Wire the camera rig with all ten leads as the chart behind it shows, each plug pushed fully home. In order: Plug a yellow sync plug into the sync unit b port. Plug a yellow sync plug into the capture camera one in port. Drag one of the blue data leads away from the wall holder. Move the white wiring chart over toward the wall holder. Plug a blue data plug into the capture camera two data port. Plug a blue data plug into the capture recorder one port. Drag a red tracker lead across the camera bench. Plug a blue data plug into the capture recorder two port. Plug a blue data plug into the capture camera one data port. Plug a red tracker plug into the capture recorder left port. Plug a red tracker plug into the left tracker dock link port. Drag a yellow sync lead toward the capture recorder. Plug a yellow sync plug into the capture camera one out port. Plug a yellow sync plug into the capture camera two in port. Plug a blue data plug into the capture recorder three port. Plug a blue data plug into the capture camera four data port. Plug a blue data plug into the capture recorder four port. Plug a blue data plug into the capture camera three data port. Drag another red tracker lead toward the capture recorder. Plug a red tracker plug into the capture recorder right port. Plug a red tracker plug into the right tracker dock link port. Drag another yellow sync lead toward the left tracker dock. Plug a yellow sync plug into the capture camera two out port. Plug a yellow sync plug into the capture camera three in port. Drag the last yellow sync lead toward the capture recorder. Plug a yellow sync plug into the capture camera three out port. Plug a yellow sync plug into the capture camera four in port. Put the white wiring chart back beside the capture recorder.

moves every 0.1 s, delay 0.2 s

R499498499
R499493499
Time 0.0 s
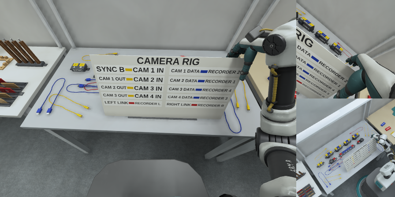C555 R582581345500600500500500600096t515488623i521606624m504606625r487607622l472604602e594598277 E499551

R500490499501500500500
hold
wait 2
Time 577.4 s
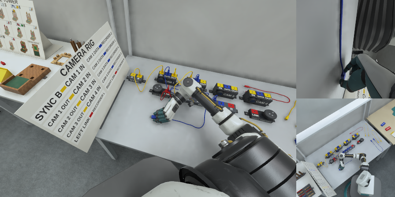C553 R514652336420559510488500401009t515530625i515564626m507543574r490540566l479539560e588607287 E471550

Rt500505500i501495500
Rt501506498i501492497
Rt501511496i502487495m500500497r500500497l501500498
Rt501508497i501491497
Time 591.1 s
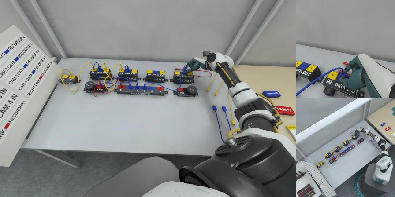C553 R564634410438579504503497600004t517534624i516559626m507546562r490543555l478542551e591591303 E471550

R498508498
R499508498
hold
hold
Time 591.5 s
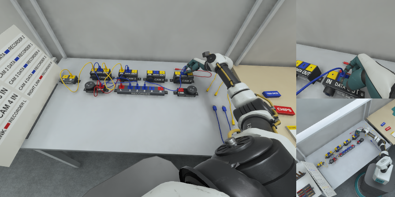C553 R564635410438579504503497600004t517533624i516558625m507546562r490543555l478542551e590591303 E471550

R499502499t500525490i504475489
R498497500t500509497i502491497
R498497500t500499500i499501500
Rt500497500i499503500
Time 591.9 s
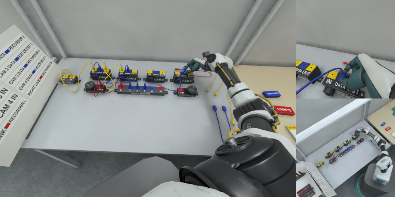C553 R564635410438579504503497600004t517533624i517559626m507546562r490543555l478542551e590591303 E471550

Rt500497500i498505500
Rt499494500i499509500m500499505r500498504l500498504
Rt498494500m500498507r500499503l500499503
Rt498497500m499499508r500498506l501498506
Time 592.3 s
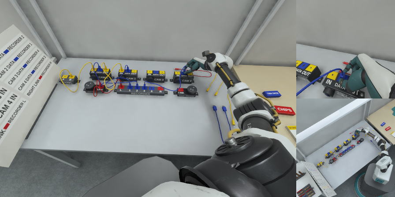C553 R564635410439579503503498600013t517527625i515564626m507545563r490542557l478541552e590591303 E471550

Rt499500500i500501500m499500504r500499504l501499504
Rm500501503l500500503
Rm500500502r500500502l500500502
R499497498m500500502r500500502
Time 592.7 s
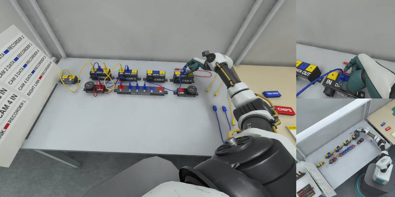C553 R564635410439579503503498600017t515525625i515569626m506544572r490540563l478539558e590591303 E471550

Rm500500502r500500502
Rm500500502r500500502l501500501
R500497498r500500502
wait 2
R499489498
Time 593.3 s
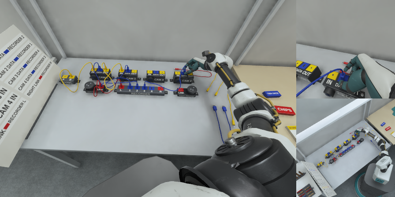C553 R564635410439579503503498600017t515525625i515569626m506544574r490540566l479539559e590591302 E471550

R499479498
R499466499
R499459498
R499455498
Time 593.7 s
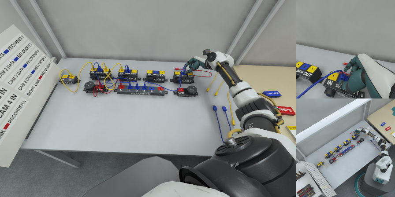C553 R564632409439579503503498600017t515525625i515569626m506544574r490540566l479539559e592589302 E471550

R500457498
R500463499
R499471499
R499483498
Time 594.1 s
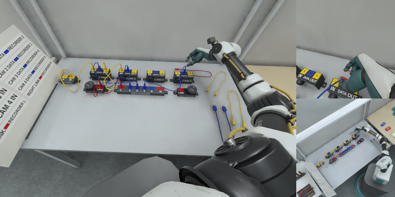C553 R564615410439579504503498600017t515525625i515569626m506544574r490540566l479539559e598579302 E471550

hold
hold
hold
B498503495
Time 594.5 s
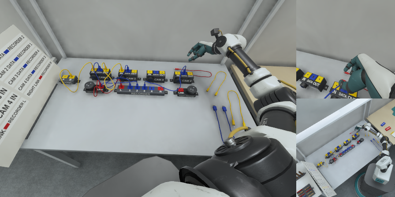C553 R564609409439579503503498600017t515525625i515569626m506544574r490540566l479539559e599577302 E471550

B492510482
B484521464
B476530448
B472536438
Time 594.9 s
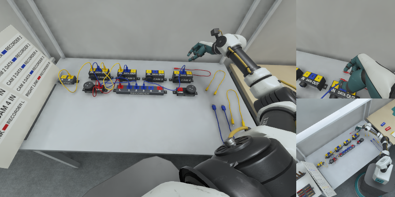C553 R563610409439579503503499600017t515525625i515569626m506544574r490540566l479539559e599576296 E471550

B471537436
B474534442
B480526454
B488516472
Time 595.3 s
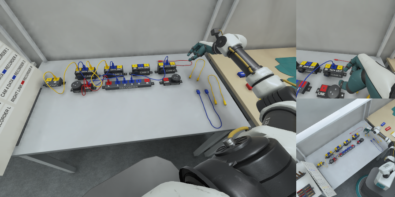C553 R564608410439579504503497600017t515525625i515569626m506544574r490540566l479539559e599577299 E471550

hold
hold
hold
hold
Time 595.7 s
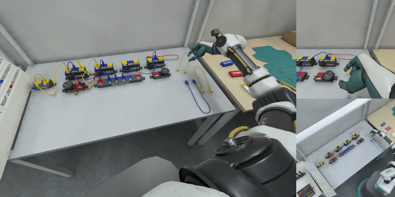C552 R564609410439579504503498600017t515525625i515569626m506544574r490540566l479539559e599578304 E471550

hold
hold
hold
hold
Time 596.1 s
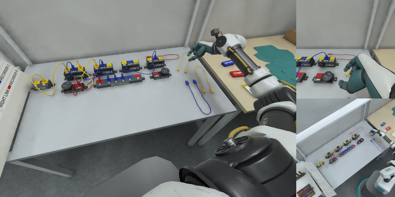C553 R564610409439579503503498600017t515525625i515569626m506544574r490540566l479539559e599577301 E471550

hold
R500501498503496497500
R500504496507491494500
R500508493511485490500
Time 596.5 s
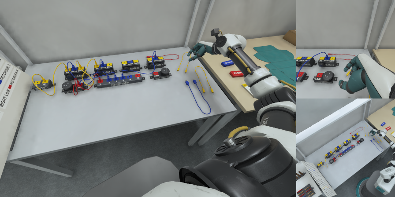C553 R564609409439579503503498600017t515525625i515569626m506544574r490540566l479539559e599577302 E471550

R501511492514481487500
R502513492517477484500
R502514491518475483500
R502515490519474483500
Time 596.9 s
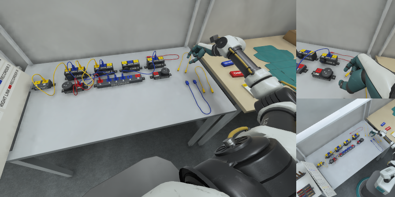C553 R565614408450586504481484597017t515525625i515569626m506544574r490540566l479539559e599577301 E471550

R502516490519474483500
R502516490519474483500
R502516490519474483500
R503516490519474483500
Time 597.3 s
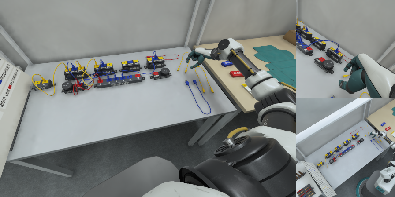C553 R566621405468594512446471579017t515525625i515569626m506544574r490540566l479539559e599578301 E471550

R503516489519475483500
R503517489519475483500
R503517489519474482500
R503517489519474482500
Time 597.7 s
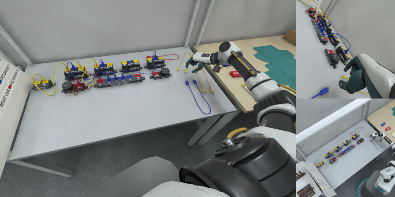C553 R568628402483595528417471548017t515525625i515569626m506544574r490540566l479539559e600579300 E471550

R503517489519475483500
R503516490518476484500
R503514491516479486500
R502511493512483488500
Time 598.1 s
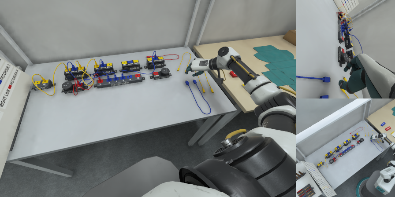C553 R570635399491588546402484512017t515525625i515569626m506544574r490540566l479539559e600580298 E471550

R502507494509487491500
hold
R500500498502497498500
hold
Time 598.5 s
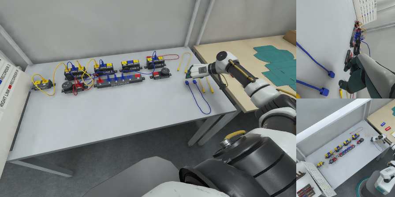C553 R571639398493581558401499489017t515525625i515569626m506544574r490540566l479539559e601580298 E471550

hold
R499497498
hold
hold
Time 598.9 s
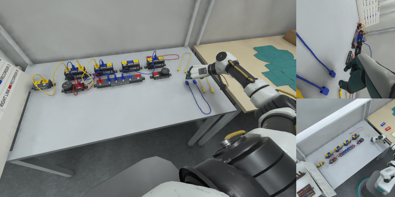C553 R571639398493581558401500488017t515525625i515569626m506544574r490540566l479539559e600581298 E471550

R499504499506499501500
R499510499512497502500
R500514498516497503500
R500513498516497503500
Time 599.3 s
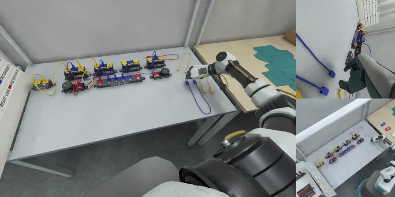C553 R571640398492579561401500487017t515525625i515569626m506544574r490540566l479539559e601581296 E471550

R500513498516497502500
R499514499515497502500
R499515498
R499515499504499501500
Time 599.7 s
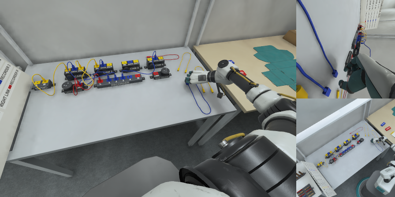C553 R571646398486564576402500482017t515525625i515569626m506544574r490540566l479539559e602583294 E471550

R498512499
R498510499
R499504499
hold
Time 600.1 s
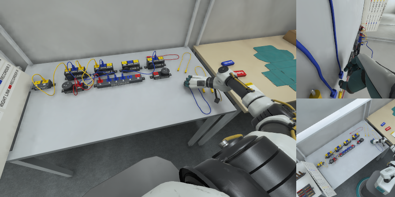C553 R570651398484559579402500481017t515525625i515569626m506544574r490540566l479539559e599588294 E471550

hold
hold
Rt501506500i500494500
hold
Ri500494500
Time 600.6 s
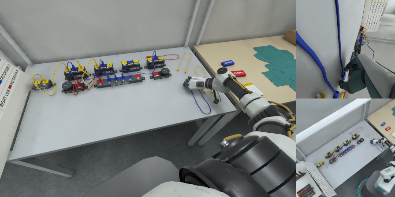C553 R570652398484559579402500481017t514525625i515569626m506544574r490540566l479539559e598589294 E471550

Rt501505500i501493500
Rt501505500i501493500
Rt500505500i501492500
Rt500504499i501494498
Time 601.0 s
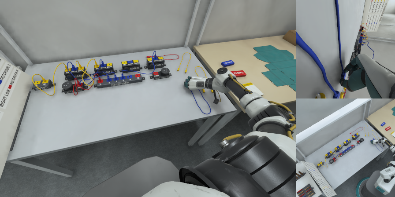C553 R570652398484559579402500481006t515532625i515562627m506544574r490540566l479539559e599589294 E471550

Rt501510497i502488496m500500498r500500498l500500499
Rt502516494i503482493m500500497r500500497l500500497
Rt502518493i503481492m500500497
Rt502518494i504480492m500500497r500500497l501500497
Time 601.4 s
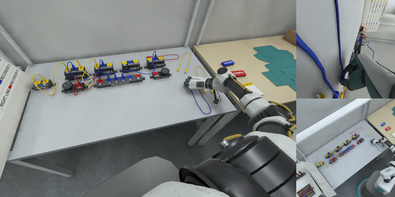C553 R570652398484559579402499481004t515533624i515560626m506544572r490540564l479539558e599589294 E471550

Rm500500497r500500497
Rm500500497r500500497l501501498
Rm500500497r500500497l500500498
hold
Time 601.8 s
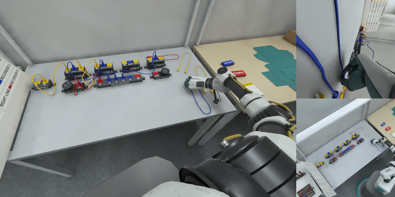C553 R570652399484559580402499481004t515533624i517560626m506544569r490540561l479540555e599589294 E471550

Rm500500497r500501497l500500498
hold
R500499498t503518494m500500497
R500496498r499501499l500501499
R500493499
R500489499
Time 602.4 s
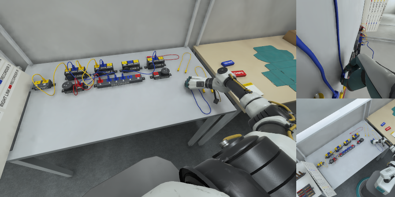C553 R570652399484559579402499481004t515533624i518560626m507544564r491541557l479540552e599588294 E471550

R499484499t503513496i500485495m500501499r500501499l500501499
R499482499t503508498i499490497
R499487499
Rm500500501
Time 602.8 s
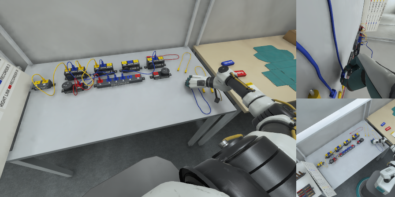C553 R570648398485559579402500481004t515533624i517560626m507545563r490542556l478541551e601584294 E471550

Rl500500501
R499498499
hold
R496492499499500501500t500513496i502486495r500500501
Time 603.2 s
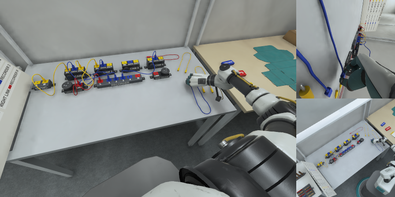C553 R570646398485559579402500481005t517532625i516560626m507545563r490542556l478542551e602583294 E471550

R492483499497501503500t500515496i502485495r500501500l501500500
R484477498493502506500
R476476494488503509500m500500499
R468478491483505512500l500500499
R464480489480506513500i503484495
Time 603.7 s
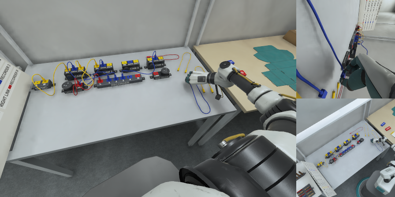C553 R566641398483563576402493483005t516533625i515560626m507545563r490543556l478542552e603579294 E471550

R462481488479507512500
R462480487478508511500
R463479488478509510500
R463479489478510510500
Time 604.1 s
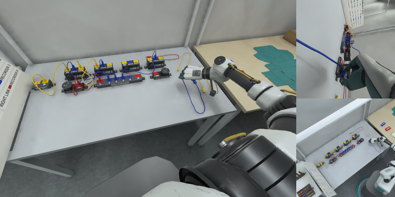C553 R553634394477577559403475495005t516533625i516559626m507545562r490543556l478542551e604577295 E471550

R463479490479511509500
R462479491478513509500
R462479491478514508500
R460480491477515508500
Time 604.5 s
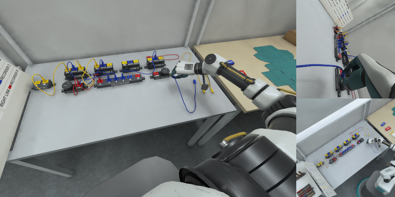C553 R539627390473588539408464517005t516533625i516559626m507545562r490543556l478542551e602580296 E471550

R459481493477516508500
R458483498477518509500
R457484502478519508500
R456485503477521508500
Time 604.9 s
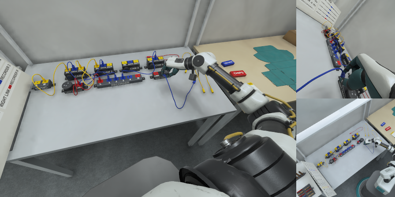C553 R524621386468593517418464545005t515533625i516559626m507545562r490543556l478542551e593593298 E471550

R456487504477522509500
R456490507477524509500
R455493511478524509500
R453494513478525510500t502516495i502483494
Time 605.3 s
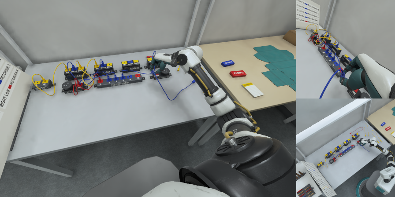C553 R507616387459591499439474574005t515533625i516559626m507545562r490543556l478542551e571608303 E471550

R453497522479525510500t503519493i503481492
R452500536482522508500t503522492i503478491
R455508546488515505500t503524490i503476489
R463520547495508502500t504527489i504473488
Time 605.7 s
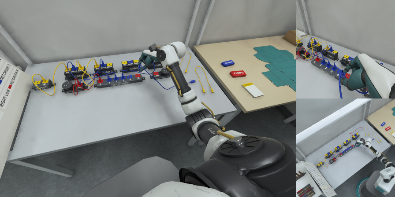C553 R489615395445583489469493595004t515533625i517559626m507545562r490543556l478542551e542612309 E471550

R475532538t503529488i506470486
R487539522501501500500i504470485
R496539507
R501533497t504529488
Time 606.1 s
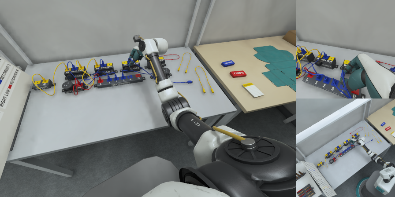C553 R476623411442580487478500598004t515533624i516559626m507545562r490543556l478542551e527603316 E471550

R503524493t504527489i505472487
R503513491t502519493i503480492
R502506491t502514496i502484495
R501500494
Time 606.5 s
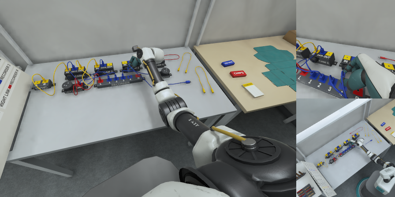C553 R476635411441580488478499598004t514533625i516559626m507545562r490543556l478542551e527607314 E471550

hold
Rt503516495
hold
R500498499
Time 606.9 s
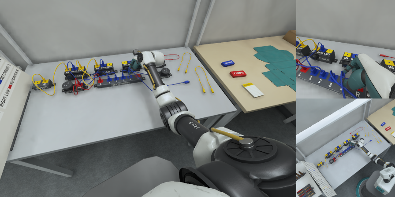C553 R476636409441580488479499598005t514532625i516559626m507545562r490543556l478542551e528608313 E471550

hold
hold
R501498499
hold
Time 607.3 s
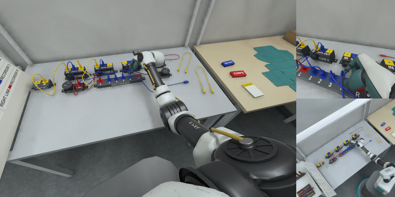C553 R476636409441580488479499598005t514532625i516559626m507545562r490543556l478542551e528608313 E471550

hold
hold
hold
R500501499498502499500
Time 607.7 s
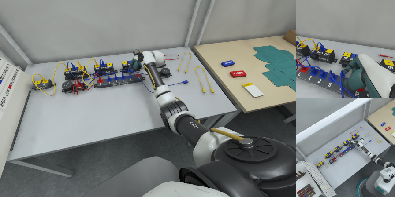C553 R476636409441580488479499598005t514532625i516559626m507545562r490543556l478542551e528608313 E471550

R500503499497503499500
R499504499497502499500
R499505499
R499506499
R500506498
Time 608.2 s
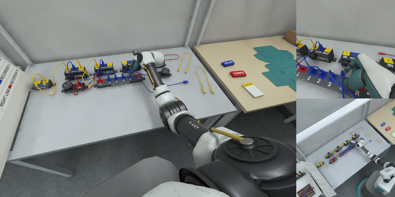C553 R476638409442580487481503598005t514532625i516559626m507545562r490543556l478542551e527607313 E471550

R500504498
R500502498
R500501499
hold
